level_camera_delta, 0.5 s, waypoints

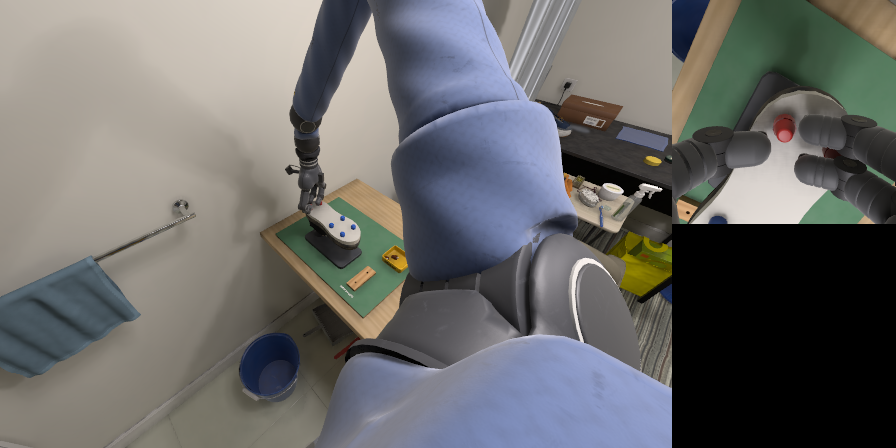R -88 676 785, 0 100 0, 36 0 93, 17, tips 0 -20 158, 15 19 160, -15 18 160. Base. Head -50 44. Camera 848, 0 70 72, 100 0 0

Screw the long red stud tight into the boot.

R500500500500500500490t500505500i500495499m500495500 B501500500
